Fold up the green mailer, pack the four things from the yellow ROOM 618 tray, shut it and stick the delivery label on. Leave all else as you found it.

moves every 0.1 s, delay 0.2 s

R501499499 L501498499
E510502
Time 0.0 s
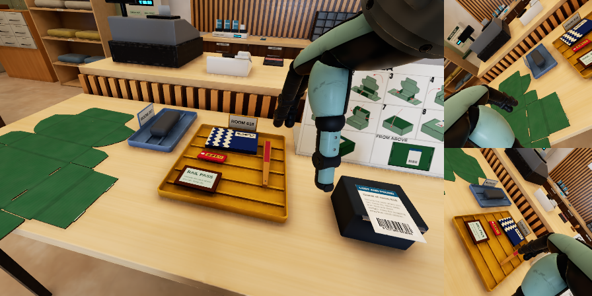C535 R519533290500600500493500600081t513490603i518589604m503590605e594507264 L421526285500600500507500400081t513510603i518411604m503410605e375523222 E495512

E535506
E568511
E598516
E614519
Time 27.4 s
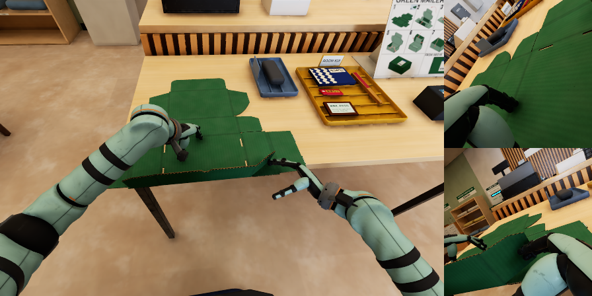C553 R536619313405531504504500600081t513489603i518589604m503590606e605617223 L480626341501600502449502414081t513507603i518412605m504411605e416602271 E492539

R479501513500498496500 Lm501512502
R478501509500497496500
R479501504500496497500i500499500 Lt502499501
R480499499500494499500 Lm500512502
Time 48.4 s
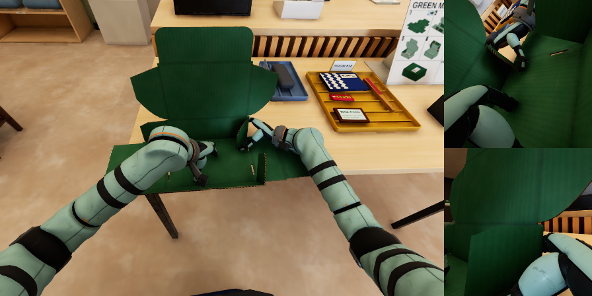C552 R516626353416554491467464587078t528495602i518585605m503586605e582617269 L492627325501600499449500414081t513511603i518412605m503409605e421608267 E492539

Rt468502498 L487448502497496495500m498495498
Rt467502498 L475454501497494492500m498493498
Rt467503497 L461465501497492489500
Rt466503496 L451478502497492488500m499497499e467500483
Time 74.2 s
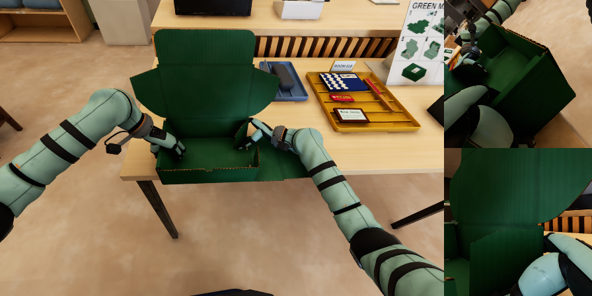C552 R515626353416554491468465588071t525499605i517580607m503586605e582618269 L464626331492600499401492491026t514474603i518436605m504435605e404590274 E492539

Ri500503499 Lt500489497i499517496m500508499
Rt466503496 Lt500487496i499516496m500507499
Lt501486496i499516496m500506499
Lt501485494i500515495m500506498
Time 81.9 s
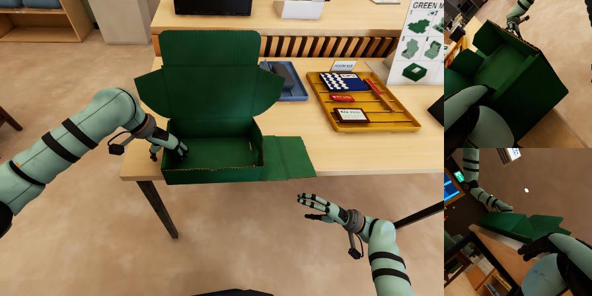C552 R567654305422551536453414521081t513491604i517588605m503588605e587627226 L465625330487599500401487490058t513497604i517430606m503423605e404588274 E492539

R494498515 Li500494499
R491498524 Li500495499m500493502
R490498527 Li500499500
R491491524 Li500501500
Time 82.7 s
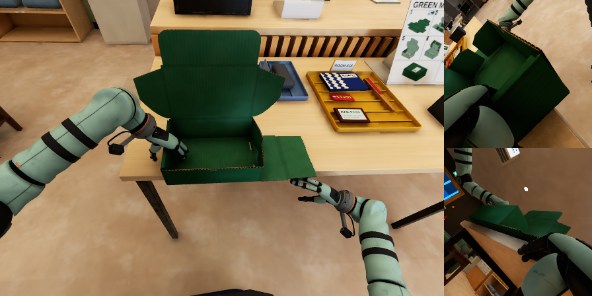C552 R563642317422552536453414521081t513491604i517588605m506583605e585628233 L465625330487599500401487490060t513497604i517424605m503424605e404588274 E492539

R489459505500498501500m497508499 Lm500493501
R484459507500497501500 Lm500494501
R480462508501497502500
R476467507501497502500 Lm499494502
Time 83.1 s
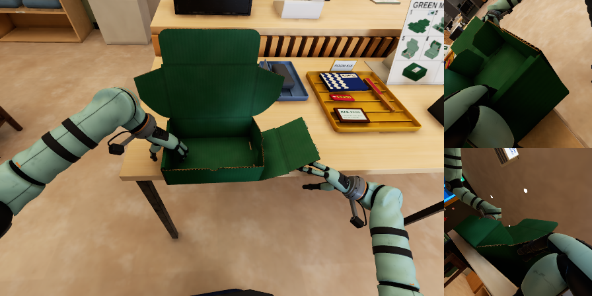C552 R558625319421552534452414520081t513491604i517587605m503589605e588627233 L465625330487599500401487490060t513497604i517425605m504423605e404588274 E492539

R473473507500497501500m500499500
R472480507500498501500i501503499m501498501
R471487506500498501500
R473491505500498500500i501503499 Li501499501
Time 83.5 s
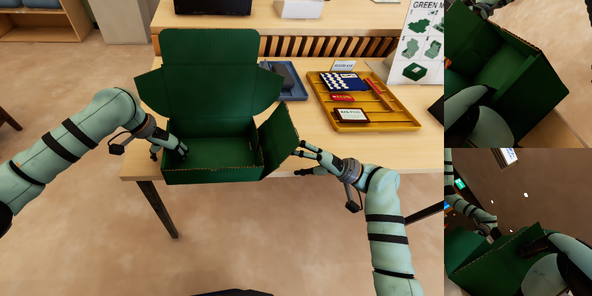C552 R549614322420551531453414518081t513491604i517586605m503590605e587626237 L465625330487599500401487490060t513497604i517425605m504424605e404588274 E492539

R476495504501498500500m500499500e486503509 Lm499495502
R481498503e487503507
R490498502500499500500e494502504 Lm499495502
hold
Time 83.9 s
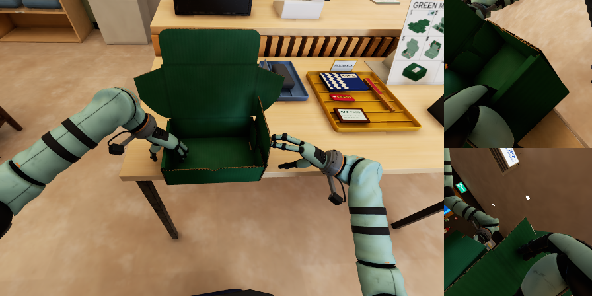C552 R537611324418550529453413516081t513491604i518589604m504588605e581628241 L465625330487599500401487490060t513497604i517425606m504423605e404588274 E492539

hold
Ri499500500 Lm499495502
R500498500 Lm499496502
R502495499 Li501499499
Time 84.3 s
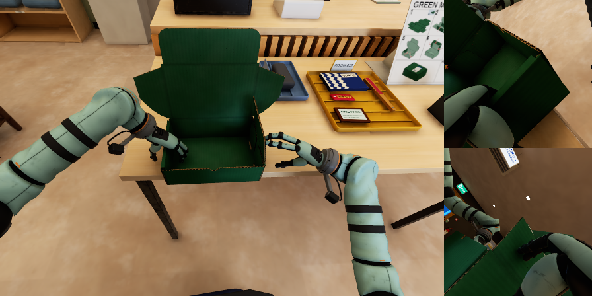C552 R536610324418550528453413516081t513491604i518589604m503588605e581628242 L465625330487599500401487490060t513497604i517425606m504424606e404588274 E492539

R501492500500499500500t500499500m500501500
R491493503500495500500 Lm499496501
R481496506500492500500t500502501i501498501m500498500
R476500508500491500500 Li499500500
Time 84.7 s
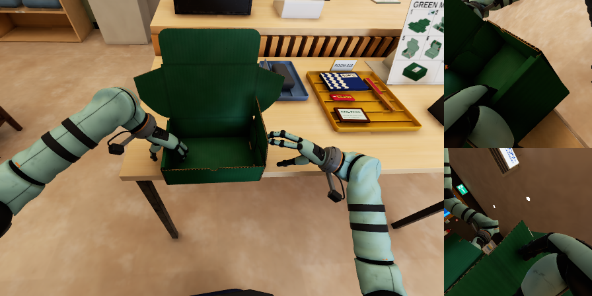C552 R536608324417550527453413515081t513490603i517589604m503589605e582628242 L465625330487599500401487490060t513497604i518424605m503424606e403588274 E492539

R477503507500492498500t500503501i501498501m500497500
R485502505499495493500i500499500
R492500503498497488500t500502500i500498500m500498500
R494500502498497487500t500505501m500499500 Lm500496502
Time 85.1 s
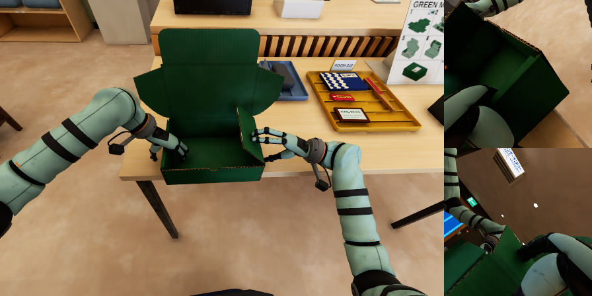C552 R527609327416551516450414509081t513492604i518587605m503586605e580626251 L465625330487599500401487491060t513497604i518424605m503424605e404588274 E492539

R494500503498497487500t500509502i500497501m500498500 Li499501501
R494500503498497487500t500511502i499496501m500496500
R494500503498497486500t500506501i499498500m500498500
R495502504498497484500t500506500i499497500m500498500
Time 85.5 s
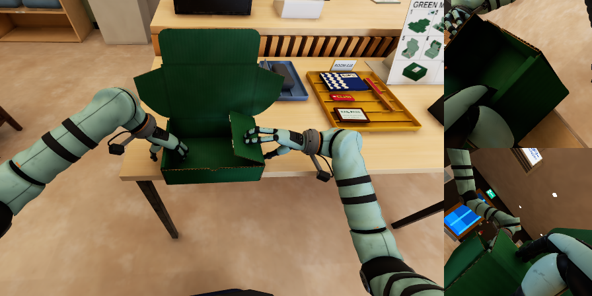C552 R525609328428568510432427509069t513501606i518582607m504583605e587621258 L465625330487599500401487491060t513497604i518424606m503424605e404588274 E492539

R495504505498496483500t499500500i500501500m500501500e507485521
R494504505499496483500t499500499i500499500m500499500 Lm501496502
R494504505499496483500
R496505504499496482500 Li499501500
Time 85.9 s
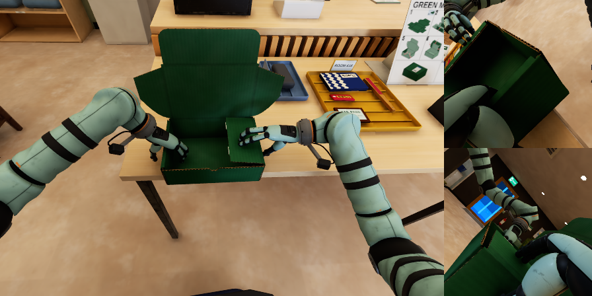C552 R524611329443582505418443506066t513504606i518582606m504582605e590616265 L465625330487599500401487491060t513497604i518424606m503424605e404588274 E492539

R497506504499497482500t500501500i499498500m500498500
R497506504500497483500t500502500i499497500m500498500 Li499501499m501497501
R498506505500497483500m500498500
R499507504500498485500t500502500
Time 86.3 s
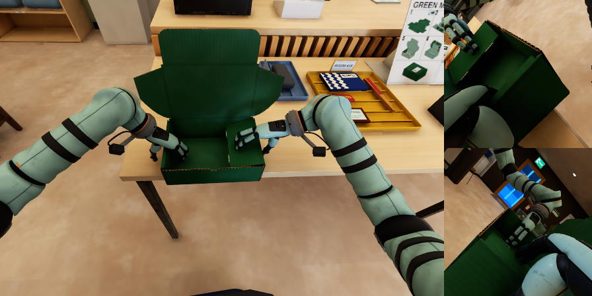C552 R523614331467594501406467502064t513504605i518580606m504581605e592608274 L465625330487599500401487490060t513497604i518425606m503424605e404588274 E492539

R499507503500499487500t500502500i500497500m500498500 Lm500497502
R498507503500499488500
R499508503501499488500t500502500m500498500
R501511503501499487500i500498500m500498500e493496508 Li500500501
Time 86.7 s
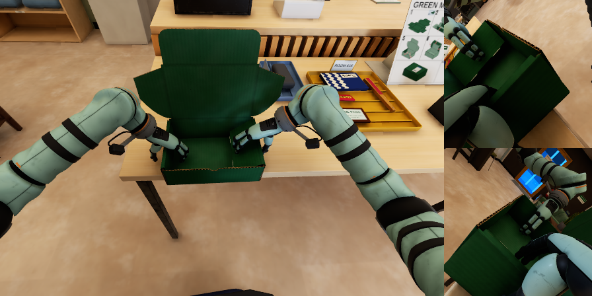C552 R524618333490600500400490499059t513507605i518578606m504579605e592601282 L465625330487599500401487490060t513497604i517425605m504424605e404588274 E492539

R502514503500500488500i500497500
R501513503500500492500t500502499m500498500
R501510503500500495500
Ri500498500m500498500 Li501500500m500498502
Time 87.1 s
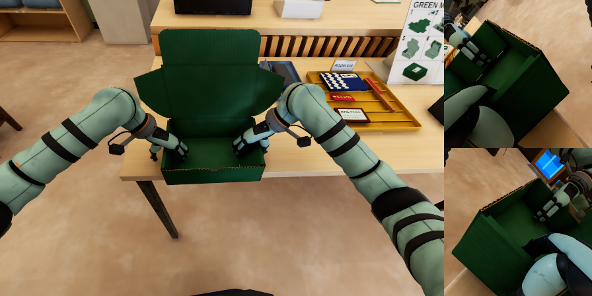C552 R525624334506600500400506498056t513508605i518576606m504577605e590599284 L465625330487599500401487490060t513497604i517425606m504424605e404588274 E492539

R499504501
Li501499500
hold
hold
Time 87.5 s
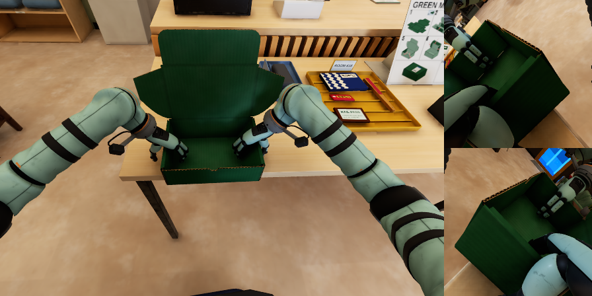C552 R525625335508600500400508498054t513509604i518575606m504576605e589599285 L465625330487599500401487490060t513497604i517425606m504424605e404588274 E492539

R499502500
R500502500
hold
R501502500 Li501498500
R501502500
R501501500t500505500i499495500m500496500
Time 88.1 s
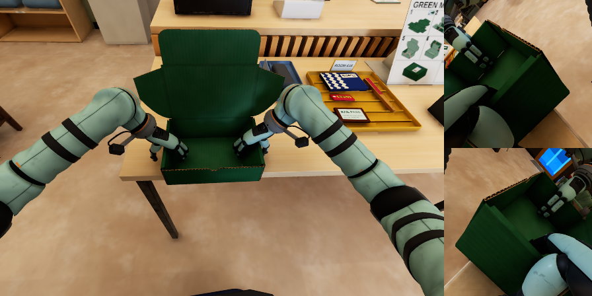C552 R525625335508600500400508498054t513509604i518575606m504576605e589599285 L465625330487599500401487490060t513497604i517425606m504424605e404588274 E492539

R501500500t500506500i499494500m500495500 Li501498499
R501500500t500507500i500493500m500495500 Lm499498501
R501500500t500507499i500492499m500494499
R501500500t500507499i500491499m500493499 Li500501500
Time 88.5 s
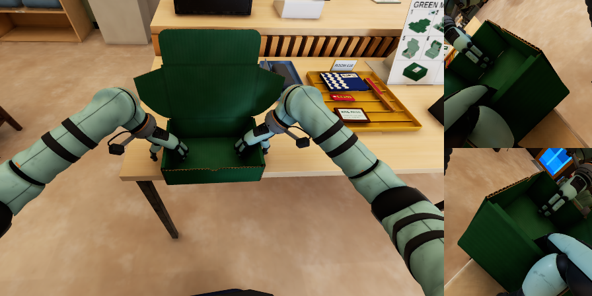C552 R526625334508600500400508498047t513513604i517572606m504573605e590599284 L465625330487599500401487490060t513497604i518424605m504424605e404588274 E492539

R501499500t500508499i500490499m500492499 Lm500499502
R502499500t500508499i500489499m500492500 Li500501501
Rt500507499i500488499m500491499
R503499500t501506499i500486498m500490499 Li499502501
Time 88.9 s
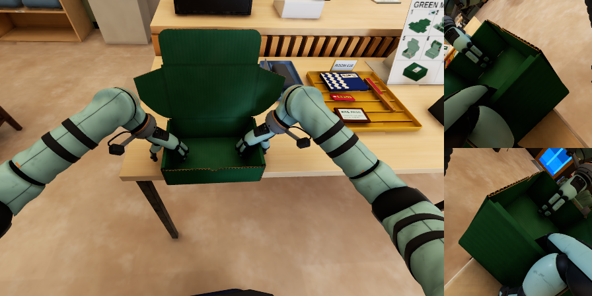C552 R527626334508600500400508498032t513523603i518567605m504568605e590600284 L466625330487599500401487490061t513497604i518423605m504424605e404588274 E492539

Rt501505499i499486498m500489498
R503499501t500505499i499486497
Rt500508498i499484496m500489497 Lm500500502
Rt500509497i500485496m500489497
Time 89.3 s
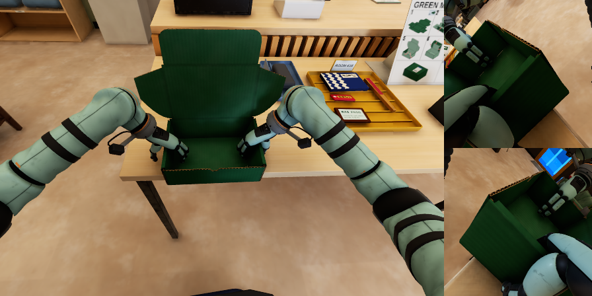C552 R527626334508600500400508498023t513527603i517563605m504563605e591600284 L466625330487599500401487491061t513497604i518423606m503423605e404588274 E492539

R502499500t501510497i500485496m500490497 Li499503500
Rt501510497m500491498
Rt501511497i500487497m500492498
Rt501512496i500487496m500492497
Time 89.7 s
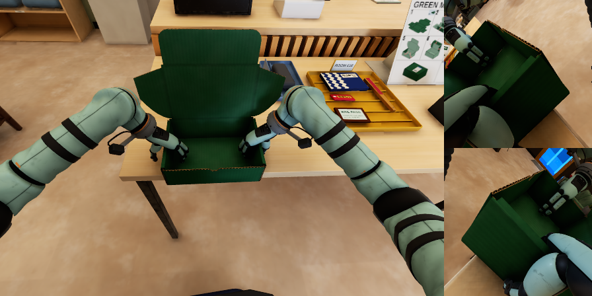C552 R528626334508600500400508498014t513530602i518557604m503558604e591600283 L466625330487599500401487491060t513497604i518424606m503424605e404588274 E492539

Rt501513495i499487496m500491497
Rt501514494i499486495m501491497 Li500501500
Rt501516494
Rt502517493i500488496m500493498 L498507499499500502500t500496500i500504500m500504501
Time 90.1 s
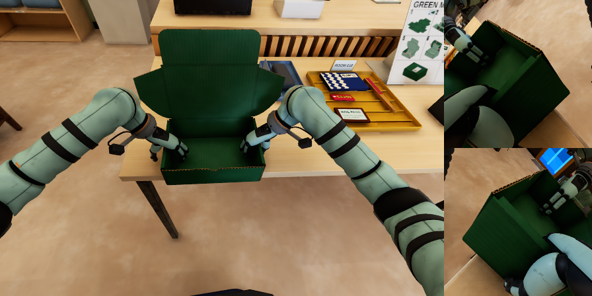C552 R528626334509600500400509498006t513533602i517551603m503552603e591599283 L465625330487599500401487491059t513497604i517425605m503425605e404588274 E492539

R499501500500500502500t502518492i500488496m500494498 L498505500499500500500t500490500i500509500m500509500
R500503499500500504500t502520491i499487495m500493497 L498503501499500497500t500488500i500512500m500512500
R500504499500500504500t502522490i499486494m500492497 L499500501500500496500t500489500i500512500m500512500
R500506499500500504500t502523489i499486494 L500497501501500495500t500490500m500512500e503507497
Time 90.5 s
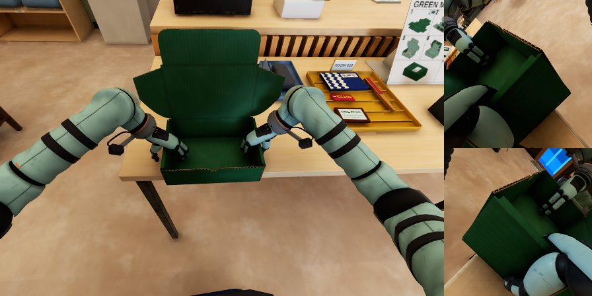C553 R528626334506600500400506498004t513533602i518549603m504550603e591600283 L465625330491600499401491491044t513489605i517433605m504431605e403589273 E492539

R501508498500500504500t503525488i499486494 L501495501501500494500t500495500i500506500m500505500
R501509498500500504500 L501495501500500494500t500497500m500505500
Rt504526486i499486494 Lt500500499m500501500
Rt502518492i500491496m500496499 Lt501490498i500507498m500504499
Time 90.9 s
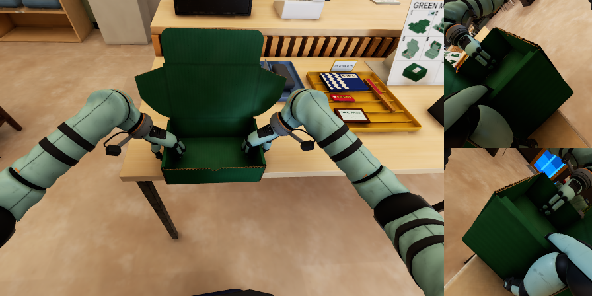C552 R528626334502600501400502498004t513532603i517548603m503549603e592601282 L466624331498600500400498491027t513481605i517442606m504441605e404591272 E492539

Rt501505499i500498500m500499500 L500500501t500498500i500501500m500501500
Rt500499500i500501500m500501500 Lt500493499i500505499m500503499
Rt500499500i500502500m500502500 Lt499502501i500497501m500500501
Ri500502500
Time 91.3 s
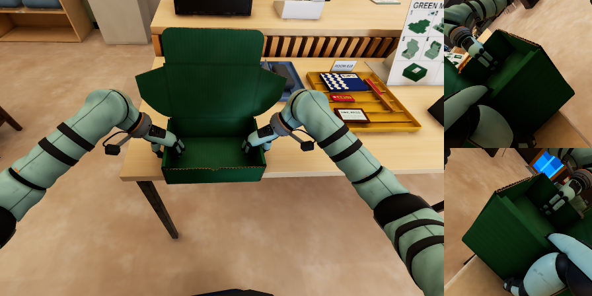C552 R528627334501600500400501498006t512530603i517548604m503549603e592602281 L466624331500600500400500491019t513476604i517446605m504444605e404592272 E492539

Rm500502500
Ri500501500m500501500 Lt500502500
Rm500499500 Lm500500499
hold
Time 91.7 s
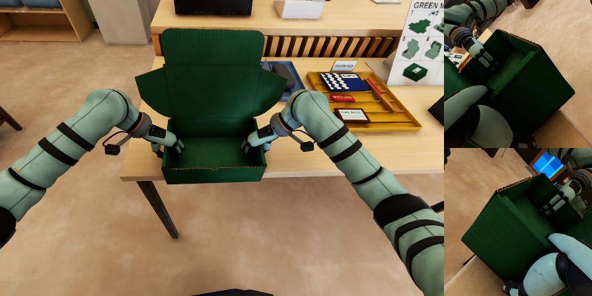C552 R528627334501600500400501498010t512528603i517550603m503551603e592602281 L467624331500600500400500491022t513478604i517443606m504444605e404592272 E492539

Rt501502499
Rt501503499
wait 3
Rt500503499
Rt500504499 L501498499
L501498498
Rt501504498
hold
hold
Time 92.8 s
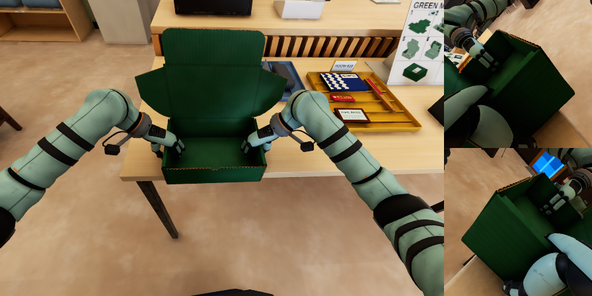C552 R528627334501600500400501498009t512529603i518550603m503550603e592602281 L467624330500600500400500491022t513478604i517443606m504444605e404592271 E492539

R502503499t501503499i500502500m500502500
R502499499t501502499i500503500
R502496499i500501500
R501494498i500499500
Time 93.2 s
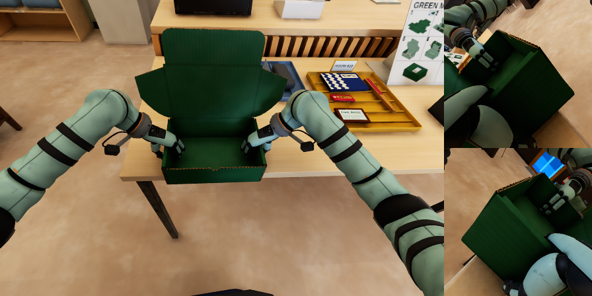C552 R528627334501600500400501498009t513529602i518551603m503551603e592602281 L467624330500600500400500491022t513478604i517443606m504444605e404592271 E492539

R500492498t500501500i500498500
R500492498
hold
Rt500499501
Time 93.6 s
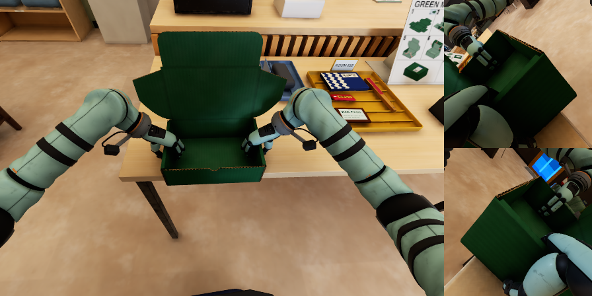C553 R528625333500600500400500498010t513529602i518551603m503552603e592601281 L466624330500600500400500491022t513478604i517443606m504444605e403591271 E492539

Rt500497502i500503502m500501502 Lt500498500i500504500m500502500
Rt500499502i500501502m500499502 Lt500495500i500506500m500504500
Rt500502501i500499501m500498501 Li500506499m500504500
Rt500504500i500496500m500496500 L500499499t500496500i500506499m500504500
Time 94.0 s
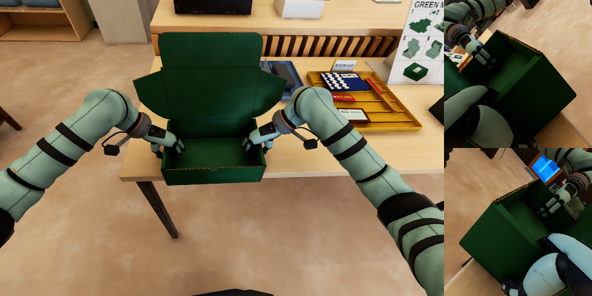C553 R528624333500600500400500498013t513527604i518553605m503553604e593600281 L466624330500600500400500491020t513477604i517445606m504445605e404591271 E492539

Rt500505500i500495500m500495500 Lt500496500i500505500m500504500
Ri500495500m501500500 Lt500496500i500499500m500504500
Rt500503499i500498499m501499499 Lt500496500m500505500
Rt501510496i500494497m501496498 Lt500498500m500499500
